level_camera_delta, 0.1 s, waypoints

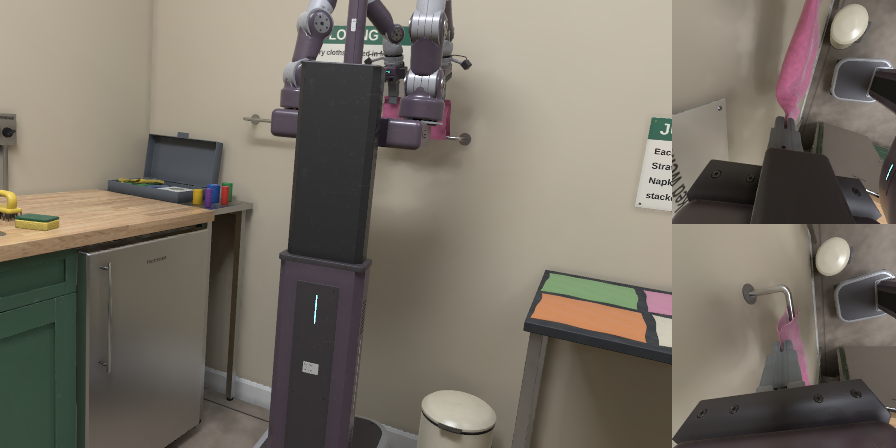R 343 -105 1878, 14 94 30, -40 33 -85, 3. L 194 -102 1947, 14 94 30, -41 33 -85, 3. Base. Camera 1270, 2 18 98, 100 -9 0

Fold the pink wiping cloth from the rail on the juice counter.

R500498499500500500502 L500498501501500500502 B500499500
